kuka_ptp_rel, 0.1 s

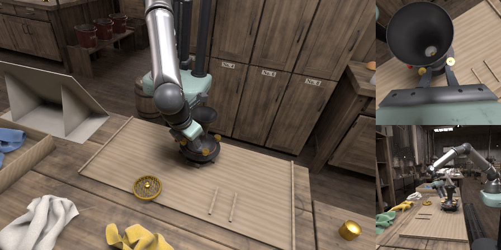R joints -19 44 11 80 15 72 49, 496 316 119, -40 21 -89, 46 89 0, 34. Torso joints 538. Camera 1011 462 610, -74 -24 -62, -36 93 6

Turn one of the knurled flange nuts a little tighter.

PTP_REL {A1 1.14, A2 -1.03, A3 -0.13, A4 2.72, A5 0.06, A6 -1.35, A7 -1.51}
